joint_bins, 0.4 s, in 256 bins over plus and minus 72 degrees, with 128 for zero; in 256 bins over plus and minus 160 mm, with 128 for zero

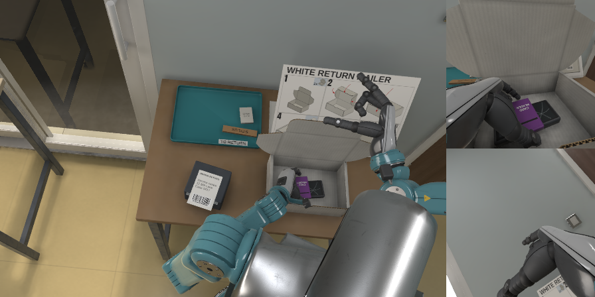R joints 144 8 -121 129 4 -69 -146, 419 126 1333, 27 96 -7, 93 -24 29, 72, tips 15 -12 123, 15 105 124, 6 44 75. L joints -5 16 -26 116 -10 -50 79, 424 104 839, 31 -56 -77, -87 -49 1, 55, tips 15 1 124, 15 -95 125, 6 -42 70. Torso joints 358. Base. Camera -115 207 1997, 43 14 -89, 41 -91 6

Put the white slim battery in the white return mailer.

128 128 128 128 128 128 128 190 128 128 128 128 128 128 128 128 128 126 132 130 136 132 124 127 148 128 128 128 128 129 128 128 127 129 128 128 128 128
